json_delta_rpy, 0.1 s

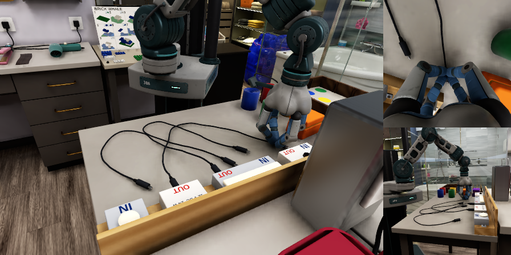R 352 434 19, 0 0 -100, -39 92 0, 6, tips 0 -12 153, 8 0 153, 0 14 155, -15 0 156. Base. Camera 908 334 360, -83 -20 -53, -26 96 5

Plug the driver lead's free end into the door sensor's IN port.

{"arm": {"position": {"x": 0.3, "y": 1.1, "z": 0.1}, "grip": 0.00}}
